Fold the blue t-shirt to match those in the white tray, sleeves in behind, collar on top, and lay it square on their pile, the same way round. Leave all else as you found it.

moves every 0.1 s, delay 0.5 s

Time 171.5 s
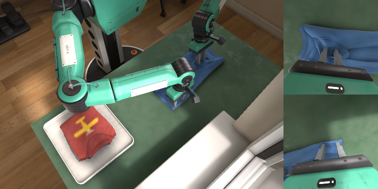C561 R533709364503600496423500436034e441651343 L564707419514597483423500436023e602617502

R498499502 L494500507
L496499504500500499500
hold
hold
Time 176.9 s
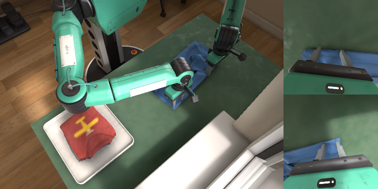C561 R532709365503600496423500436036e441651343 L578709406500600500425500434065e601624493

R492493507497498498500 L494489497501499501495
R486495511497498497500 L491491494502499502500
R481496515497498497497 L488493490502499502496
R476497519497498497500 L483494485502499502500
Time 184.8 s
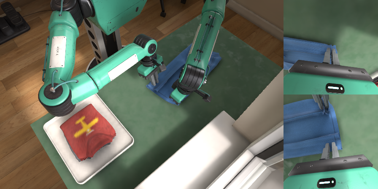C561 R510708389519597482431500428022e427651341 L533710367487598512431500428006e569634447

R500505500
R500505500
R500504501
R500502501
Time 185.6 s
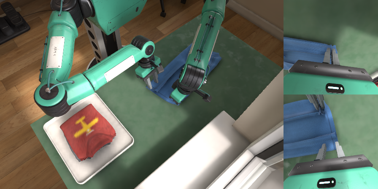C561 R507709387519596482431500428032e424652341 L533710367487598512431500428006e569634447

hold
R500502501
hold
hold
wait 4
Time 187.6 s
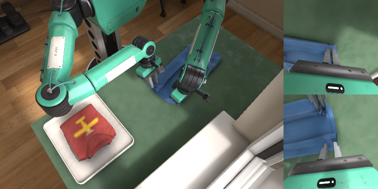C561 R508709388519597482431500428017e425652341 L533710367488598512431500428006e569634447

hold
hold
hold
hold
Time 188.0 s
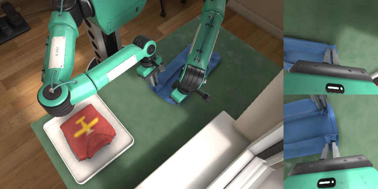C561 R509709388519597482431500428003e426652341 L533710367487598512431500428006e569634447

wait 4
R500498502 L500498502
R500494502 L500494502
R500492501500500499500 L500491501
R499491500 L499490501
R498492500 L498492500
R498493500 L498493499
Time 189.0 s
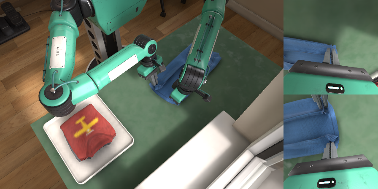C561 R509709389518597482431500428003e427652341 L533710367488598512431500428005e569634447

R497495498 L497494498
R496496496 L495494496
R493496493 L492495493
R490496491 L490496491
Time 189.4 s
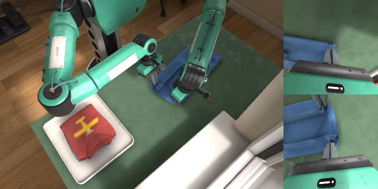C561 R509706388519597482431500428003e426651341 L532707367488598512431500428005e569633447

R488496489 L489497489e484502489
R488497488 L489497489e483502488
R489497489 L489497489499500500500e484503489
R490497490 L489497490
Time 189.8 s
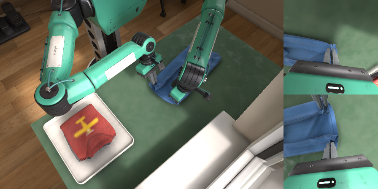C561 R508704387519597482431500428003e423650341 L531704365488598512431500428005e566632445

R490497490499500501500 L490497490
R489497489 L489497490499500501500
R489497489499500501500 L489497490
R489497489499500501500 L489497490498500501500
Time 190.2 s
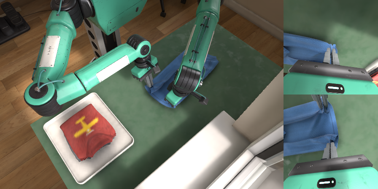C561 R502703382519597482431500428003e414649341 L526703360488598512431500428005e560633441

R491497491 L490497491
R493497494499500501500 L493497493499500501500
R496496497498500501495 L496496496499500501500
R498494499498500502500 L498494500498500501500
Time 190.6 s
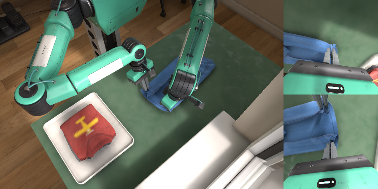C561 R498702377518597482431499428003e407649341 L521702355487598512431499428005e554635437

R501492502498500502500 L501492503497500502500
R504490505497500502500e513491498 L504489505497500503500e510493506
R505488507497500503500 L505487507497500503500
R506486508497500503500 L506486509497500502500
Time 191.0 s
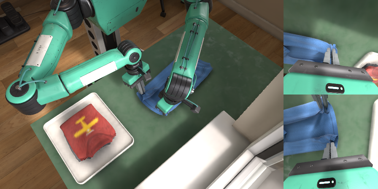C561 R494701373517597481431498428002e403648342 L517701351485598510431497428005e550636435

R507486509497500503500 L507486509497500503500
R507486510497500503500 L507485509497500503500
R508486510497500503500 L508486510497500503500
R508486510497500503500 L508486511497500503500
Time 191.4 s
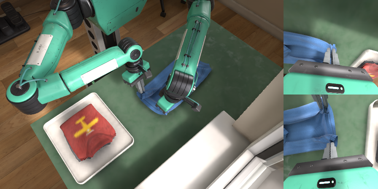C561 R495698373514596477431493428002e407645341 L518698352482598507431492428005e555632438

R509486512497500503500 L509486512497500503500
R510486513497500503500 L510486513497500503500
R511486513497500503500 L511486513497500503500e516492515
R512487514497500503500e527480506 L512487514497500503500e516492515
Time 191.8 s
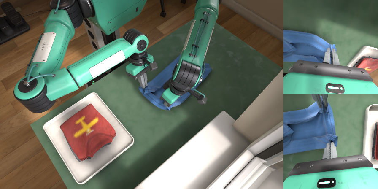C561 R498692377510596473431487428002e417641341 L521692355479598502431487429005e563629443

R512488514496500502500e525472508 L511488514497500503500e517497516
R512489514496500502500e524469510 L511489514497500503500
R511490515497500503500e525471512 L512490515497500503500
R511491515497500504500e527479512 L512491515497500503500
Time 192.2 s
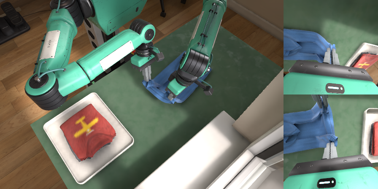C561 R502687381506595469432481429002e428637341 L525687360474597498432480429005e571626450

R512492515497500503500e526480513 L512491515497500503500
R513492515496500503500e526475516 L513492515496500503500
R513492515496500503500e526477517 L513492516496500504500
R513493516496500503500e526479518 L513493516497500504500
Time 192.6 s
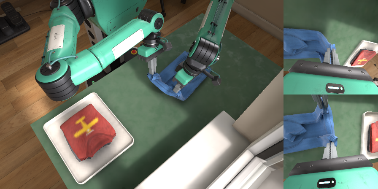C561 R507682387502593464433475430002e439624345 L531682365470595494433474430005e579624458

R514494516497500503500e525478520 L513494516497500503500
R513495515497500503500e524483519 L513495515497500503500
R508496511 L508497510
L502498504
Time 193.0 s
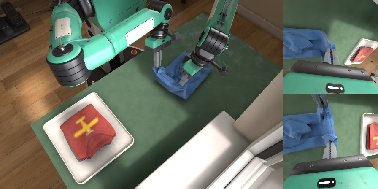C561 R513679392497591460435468432002e450614352 L536679371466593489435468432005e587624467

hold
L499499500
hold
hold
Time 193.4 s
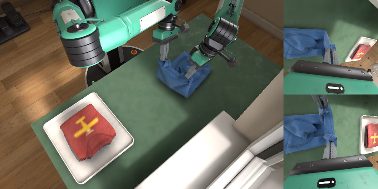C561 R519677399493589455436461433002e460606359 L542677377461591484437461433005e593625475

hold
R502500503499500501500 L502500503499500500500
R505501507498500502500 L505501507498500501500
R508503510497500502500e516492514 L508502510497500502500
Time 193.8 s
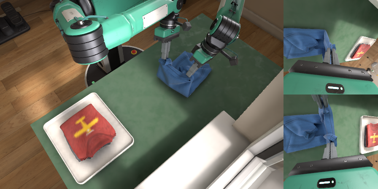C561 R519676399493589456436462433002e460607359 L542677377461591485437461433005e593625475

R509503510497500502500e516485519 L509503510497500502500
R509503511497500502500e517489518 L509503511497501502500
R510504512497500502500e520498515 L509504512497501503500
R511505512497500503500e522503514 L511505512497500503500
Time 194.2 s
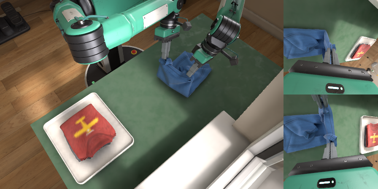C561 R520677399492589455436461434002e463606360 L543677378461591484437461433005e594626477

R511506513497500503500e523504516 L512506513497500503500
R511507514496500503500e524503518 L512507514497500503500
R512508515496500503500e524498524 L512508514496500503500
R513510515496500503500e524493529 L513509515496500503500
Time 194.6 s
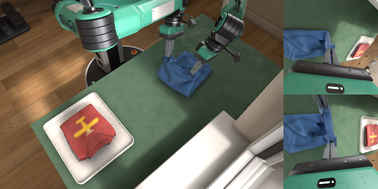C561 R524678404489586451438456435002e470602368 L547678382457588480438456436005e598630483

R513511515496500503500e523498527 L513511516496500503500
R513513516496500503500 L514512515496500504500
R513514515497500503500 L513514515496500504500
R513515514497500503500 L513515514496500503500
